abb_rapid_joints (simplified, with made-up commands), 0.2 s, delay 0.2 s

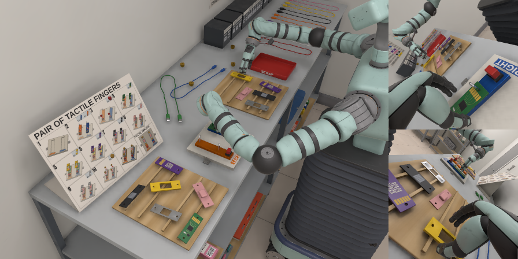R joints 69 45 -41 70 127 -94 -29, 586 -154 911, -1 3 -100, 5 100 3, 43, tips 12 12 105, 18 67 105, 4 68 105. L joints 52 63 -33 90 133 -94 -32, 512 259 904, 1 -1 -100, -4 100 -1, 48, tips 13 -9 105, 18 -70 106, 3 -70 105. Torso joints 212. Base. Camera 87 1226 1847, 36 -64 -68, -86 -50 1
T_ROB_R: MoveAbsJ [68.7,44.8,-41.4,69.7,127.5,-93.8,-28.7], v10, fine, tool0;
T_ROB_R: g_MoveTo 43.4;
T_ROB_R: Set_thumb [12.4,11.7,104.5];
T_ROB_R: Set_index [17.7,67.3,105.2];
T_ROB_R: Set_middle [3.5,68.0,105.1];
T_ROB_L: MoveAbsJ [51.7,63.4,-32.6,89.6,133.5,-93.8,-32.2], v10, fine, tool0;
T_ROB_L: g_MoveTo 48.0;
T_ROB_L: Set_thumb [12.6,-9.4,104.9];
T_ROB_L: Set_index [17.6,-69.9,105.7];
T_ROB_L: Set_middle [3.3,-70.2,105.5];
Set_torso [211.6];
Set_base [0.0,0.0,0.0];

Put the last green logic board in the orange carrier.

T_ROB_R: MoveAbsJ [72.1,39.7,-41.8,60.2,128.1,-96.8,-34.6], v200, fine, tool0;
T_ROB_R: g_MoveTo 40.2;
T_ROB_R: Set_thumb [12.9,12.5,104.2];
T_ROB_R: Set_index [17.7,66.4,105.3];
T_ROB_R: Set_middle [3.5,65.6,104.6];
T_ROB_L: MoveAbsJ [41.3,75.2,-24.0,92.7,135.6,-85.0,-30.0], v300, fine, tool0;
T_ROB_L: g_MoveTo 80.6;
T_ROB_L: Set_thumb [12.5,10.8,103.1];
T_ROB_L: Set_index [17.6,-88.3,104.8];
T_ROB_L: Set_middle [3.3,-89.7,105.1];
Set_base [-0.1,-0.2,0.0];
